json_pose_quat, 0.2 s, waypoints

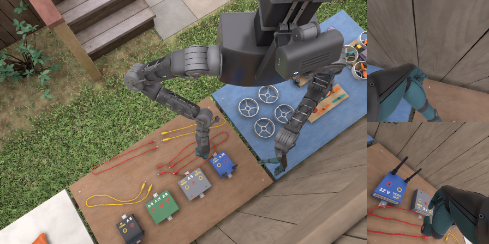R 298 -229 157, 10 -28 -95, 98 22 4, 10, tips 17 29 107, 18 65 108, 6 43 74, -10 40 66. L 396 106 174, 25 -57 -78, -44 -78 44, 96, tips 15 12 123, 21 -106 124, 4 -106 125, -13 -107 122. Base. Camera 545 -295 1530, -28 -1 -96, 2 100 -2
{"right": {"position": [0.298, -0.229, 0.157], "rotation": [0.130, 0.620, 0.769, -0.080], "gripper": 0.010, "thumb": [0.017, 0.029, 0.107], "index": [0.018, 0.065, 0.108], "middle": [0.006, 0.043, 0.074], "ring": [-0.010, 0.040, 0.066]}, "left": {"position": [0.396, 0.106, 0.174], "rotation": [0.274, 0.926, -0.181, 0.188], "gripper": 0.096, "thumb": [0.015, 0.012, 0.123], "index": [0.021, -0.106, 0.124], "middle": [0.004, -0.106, 0.125], "ring": [-0.013, -0.107, 0.122]}, "base": [0.000, 0.000, 0.000]}

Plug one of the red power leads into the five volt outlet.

{"right": {"position": [0.309, -0.247, 0.158], "rotation": [0.175, 0.529, 0.818, -0.145], "gripper": 0.009, "index": [0.018, 0.064, 0.108], "middle": [0.006, 0.043, 0.073]}}
